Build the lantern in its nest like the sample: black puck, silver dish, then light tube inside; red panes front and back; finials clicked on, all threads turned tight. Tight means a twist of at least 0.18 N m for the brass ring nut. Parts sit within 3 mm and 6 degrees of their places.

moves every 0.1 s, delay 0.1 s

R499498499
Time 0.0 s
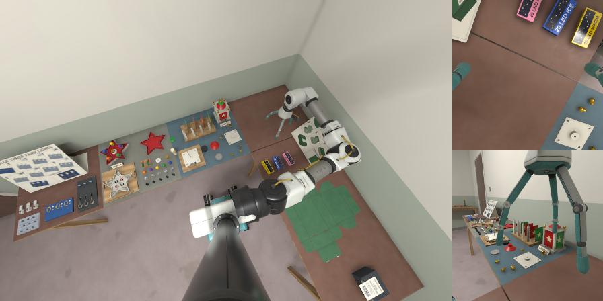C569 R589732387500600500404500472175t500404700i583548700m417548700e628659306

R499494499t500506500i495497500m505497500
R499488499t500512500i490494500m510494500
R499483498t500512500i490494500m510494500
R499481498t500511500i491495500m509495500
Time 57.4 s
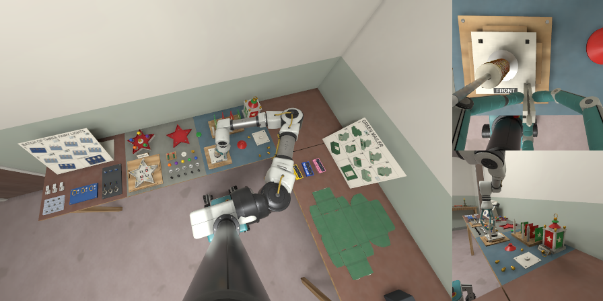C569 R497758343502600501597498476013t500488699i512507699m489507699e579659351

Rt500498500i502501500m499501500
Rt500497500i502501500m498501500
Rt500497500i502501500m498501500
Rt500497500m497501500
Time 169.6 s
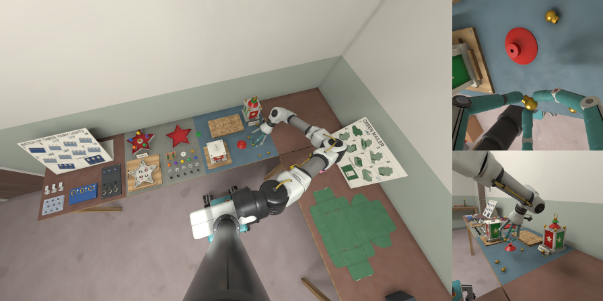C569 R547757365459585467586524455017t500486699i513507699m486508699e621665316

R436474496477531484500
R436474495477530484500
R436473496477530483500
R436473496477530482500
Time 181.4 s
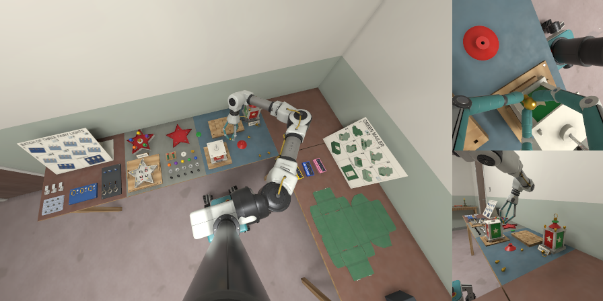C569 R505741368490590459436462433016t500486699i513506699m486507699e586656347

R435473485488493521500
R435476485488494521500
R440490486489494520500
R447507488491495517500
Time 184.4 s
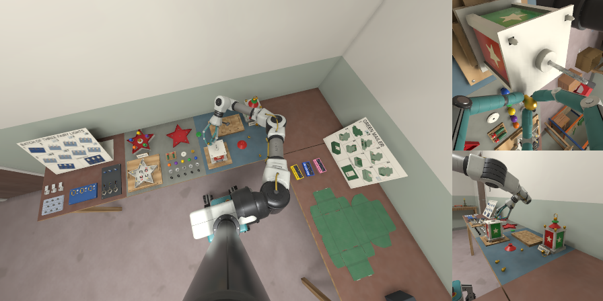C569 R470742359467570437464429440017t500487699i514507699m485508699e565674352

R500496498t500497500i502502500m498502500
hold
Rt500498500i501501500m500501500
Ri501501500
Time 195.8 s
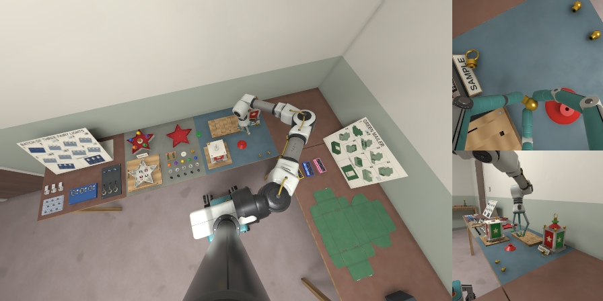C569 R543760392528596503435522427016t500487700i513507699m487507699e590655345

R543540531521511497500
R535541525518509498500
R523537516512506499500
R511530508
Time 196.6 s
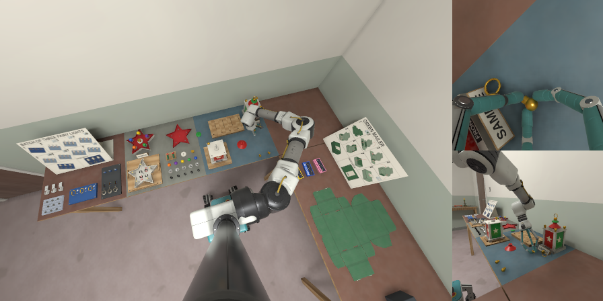C569 R559781406533591523426541446016t500487700i513507699m487507699e594664342

R499499499t500502499i495498498m505499499
R499499499t500501500i498499500m502499500
Rt500499500i501500500m499500500
Rt500498500i501501500m499500500
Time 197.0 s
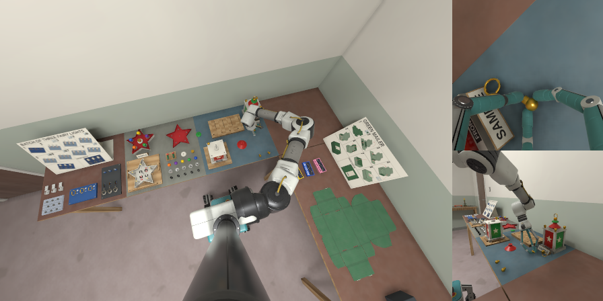C569 R559781406533591524427541446018t500486700i514507699m486508700e593664342

Rt500498500i501501500m498501500
Rt500497500i502501500
Rt500493500i505503500m495503500
Rt500493500i504503500m496503500
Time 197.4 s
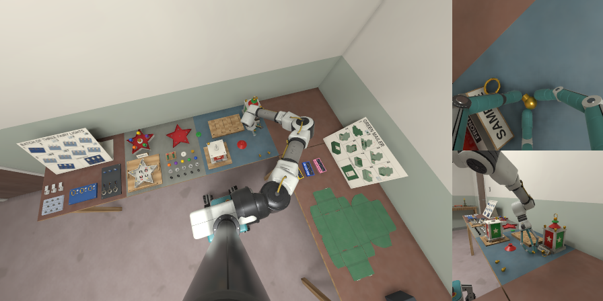C569 R559781406533591523427541446023t500483700i516509699m484509700e593664342

Ri502502500m498502500
Rt500499500
hold
hold
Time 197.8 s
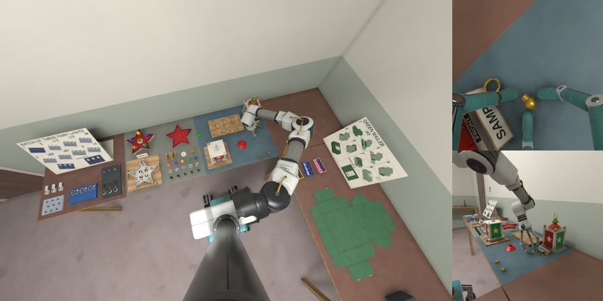C569 R559781406533591523427541446032t500477700i519511699m481511700e593664342

R500488499
R498477497e507488497
R490467492502500498500e506483498
R483466487504499497500e501484501
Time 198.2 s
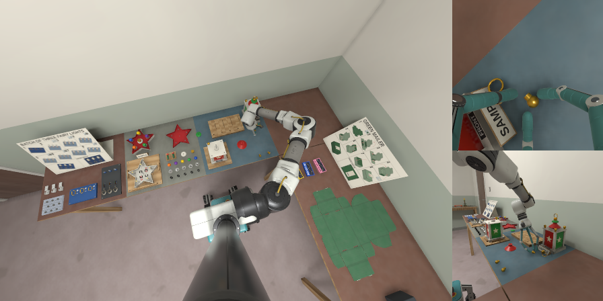C569 R559777405533591524427541446032t500477700i519511699m481511700e594663342

R484482488504499496500e495491504
R491499492e492500505
R497507497501500497500e493504504
Re497506501
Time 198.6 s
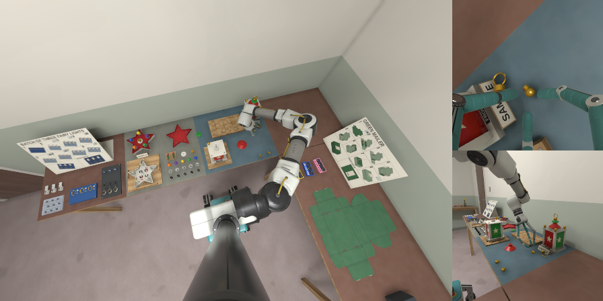C569 R555772403536589528429545447032t500477700i519511699m481511700e594659343

hold
hold
hold
hold
R502504501500508501500t500504499i497498499m504498499
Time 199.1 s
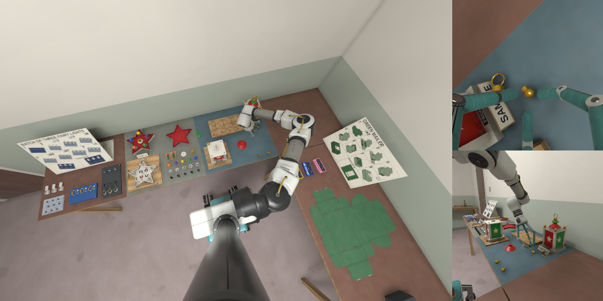C569 R555773403537589528429546447032t500477700i519511699m481511700e593660344

R504510504500515501500t500506498i493496498m507496498
R507516507500517500500t500501500i499500500m501500500
R508519507501514500500i502501501m498501501
R509519505
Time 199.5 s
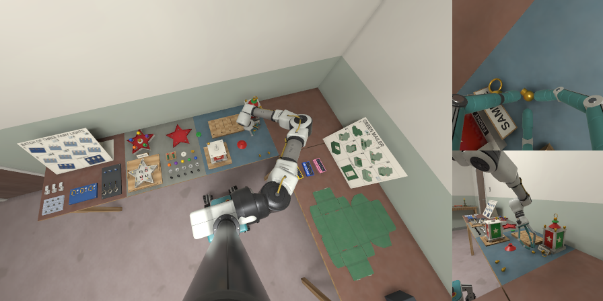C569 R557776404540589523423546456022t500482699i515509698m486508698e590663345

R508516503501504500500t500499500
R505510501
hold
R501502499m498501501
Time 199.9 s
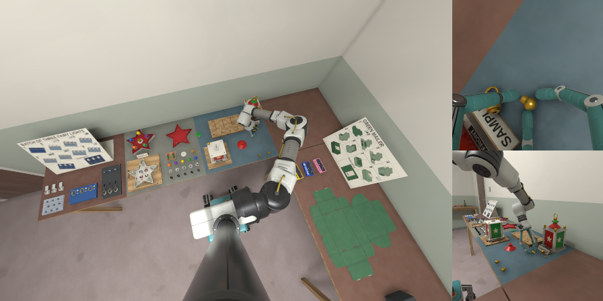C569 R560782406541589520420546462027t500479699i518509699m484509699e588666346

Ri500502501m498502501
Ri500503501m497502501
Rm497503501
Rt500505500i496500501m503499501
hold
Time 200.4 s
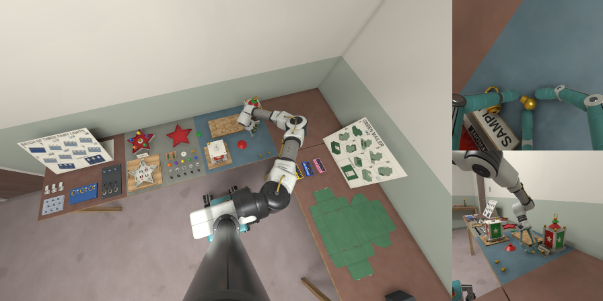C569 R560782406541589520420546462027t500479699i518509699m484509699e588667346

Rt500505500i496499500
Rt500505500i496499500m504499500
Rt500503499i496499499m504499499
Rt500504498i493498498m507497498
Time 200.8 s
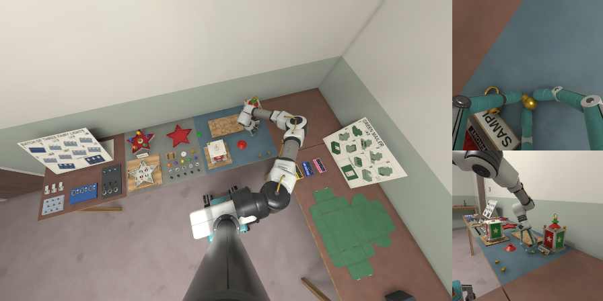C569 R560782406541589520420546462018t500485700i515507699m486507699e588667346

Rt500504498
Rm506498498
hold
hold
R500500498
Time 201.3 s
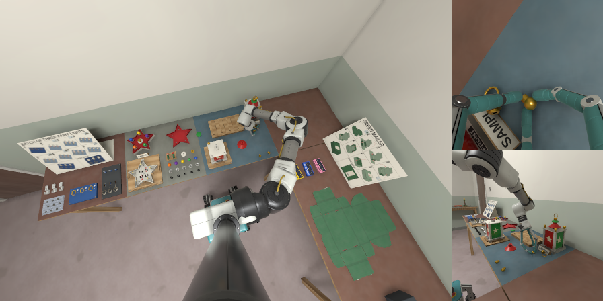C569 R560782406541589520420546462017t500485699i514506699m487506699e588667346

R500499498
R500498499
R500496499
R500494498
R499490498
R499480498
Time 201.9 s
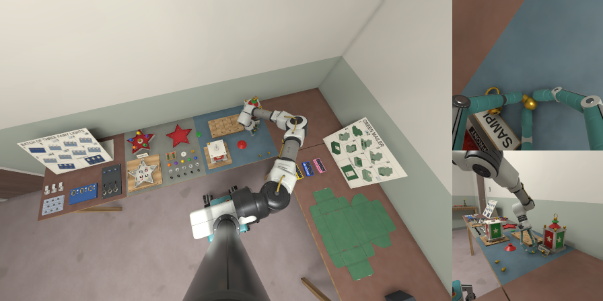C569 R560782406541589520420546462017t500485699i514507699m487506699e588666345

R498468498499500501500e510483497
R493453494498500503500e513476496
R486442488497500505500
R476439479494500509500i495497498m506499498
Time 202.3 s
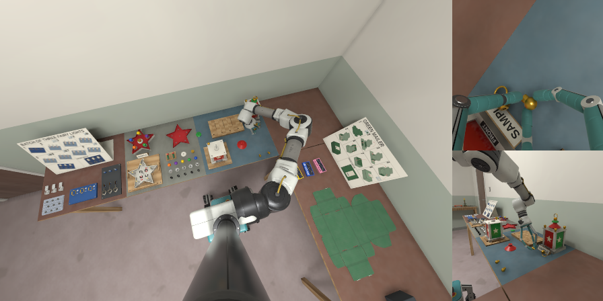C569 R559773405540589520419545462017t500485699i514507699m487506699e591661344

R466443471492499513500
R458452463489499517500
R453461459488499519500
R449467456487499521500
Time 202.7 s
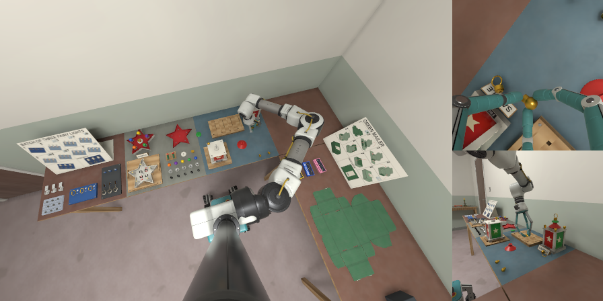C569 R549754396528595513414530458017t500485699i515507699m487507699e598653341

R448470455487498521500e514498490
R448471455488498522500e512500491
R448472456488499522500e512502491
R448473455488499522500e510505492
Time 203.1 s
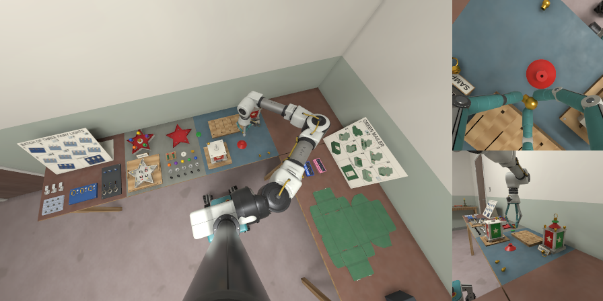C569 R530744381504600499411503454017t500485699i515507699m487507699e602652338

R448473455487499522500
R448473455488499522500i493497498m505497498
R448473455488499522500
R448474455488499523500
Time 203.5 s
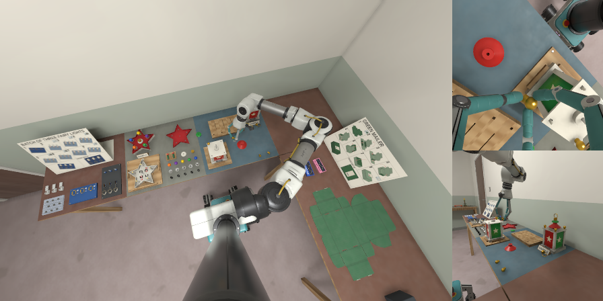C569 R510735365479597485415474455017t500485699i515507699m487507699e604654336

R448475455488498523500
R447480454488499523500
R448489455489499523500e501520497
R455512461491499520500
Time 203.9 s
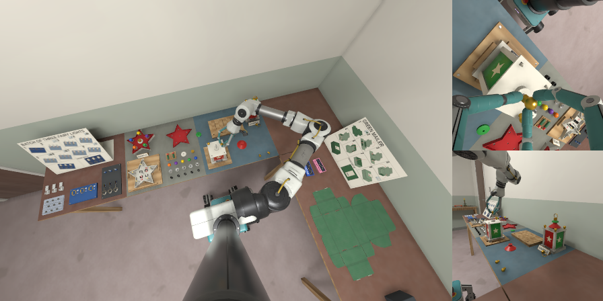C569 R491726349455585472426447459017t500485699i514507699m487507699e605659335

R466532470493499515500
R479542481495500509500
R490538490
R496524496
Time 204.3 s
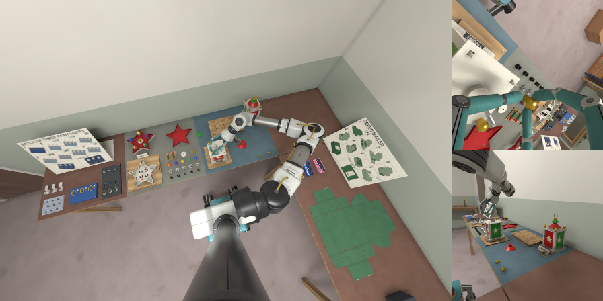C569 R478733338441572464438431464017t500485699i514507699m487507699e603668335

R499511497
hold
hold
hold
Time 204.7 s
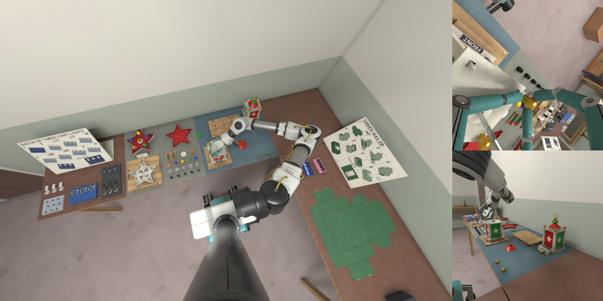C569 R477739337439571464439429465017t500485699i514507699m487507699e603671335

R500486499m506498499
R501472500501500500500
R506454504503499499500
R513447510506499496500
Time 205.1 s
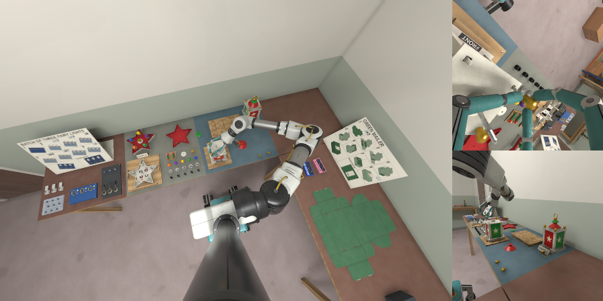C569 R477734337439571464439430464017t500485699i514507699m487507699e604670334

R527462522512497491500
R539485532517496487500
R547510539520495485500
R549525540521495484500e510486492
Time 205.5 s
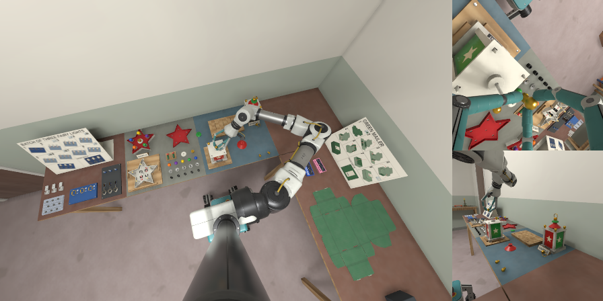C569 R487724346448581473434442453017t500485699i514507699m487507699e607661334

R548532539520495483500
R547534539520494483500
R547535539519494482500
R548536540519494482500
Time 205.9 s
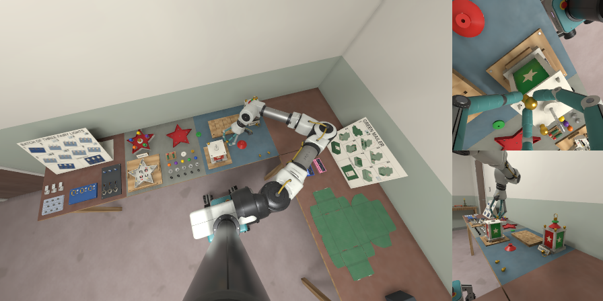C569 R505735361465593491429468438017t500485699i514507699m487507699e610657331

R547536539519494481500
R547536539518494480500e499500501
R547536539517493480500e497499503
R547536540517493480500
